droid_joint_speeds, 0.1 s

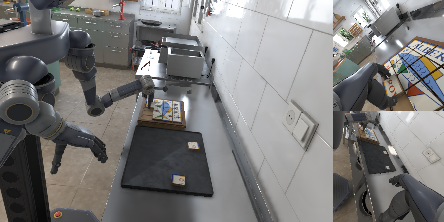R joints 102 61 -37 127 112 -114 -17, 243 -317 274, 0 0 -100, 74 67 0, 96, tips 15 -12 123, 21 106 124, 4 106 125, -13 107 122, -28 104 102. L joints 69 26 -46 95 -22 -92 60, 388 548 54, 0 15 -99, -4 -99 -15, 51, tips 15 -12 124, 24 -78 125, 6 -78 125, -10 -42 56, -22 -42 51. Torso joints 591. Base. Camera 434 -831 715, 4 89 -45, 99 2 12

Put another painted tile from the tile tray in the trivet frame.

[0.00, 0.01, 0.01, 0.00, 0.01, 0.00, 0.00, 0.00, 0.000, 0.000, 0.000, 0.000, 0.000, 0.000, 0.000, 0.000, 0.000, 0.000, 0.000, 0.000, 0.000, 0.000, 0.000, 0.07, 0.00, -0.06, -0.05, -0.02, 0.06, 0.07, 0.62, 0.000, 0.000, 0.000, 0.000, 0.000, 0.000, 0.000, 0.000, 0.000, 0.000, 0.000, 0.000, 0.000, 0.000, 0.000, -0.002, 0.000, 0.000, 0.00]
